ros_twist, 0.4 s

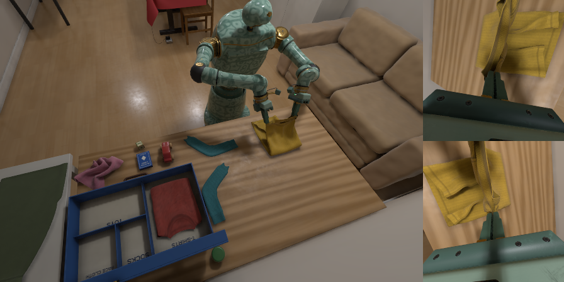R 673 -85 897, 50 22 -84, 86 -1 51, 2. L 673 86 894, 49 -22 -84, -87 0 -50, 2. Base. Camera 1184 -585 1677, -51 20 -84, 31 95 4

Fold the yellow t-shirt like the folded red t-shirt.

right_twist: {linear: {x: 0.000, y: 0.000, z: 0.000}, angular: {x: 0.00, y: 0.00, z: 0.00}}
right_gripper: {position: 0.000}
left_twist: {linear: {x: 0.000, y: 0.000, z: 0.000}, angular: {x: 0.00, y: 0.00, z: 0.00}}
left_gripper: {position: 0.003}
cmd_vel: {linear: {x: -0.106, y: 0.000}, angular: {z: 0.000}}
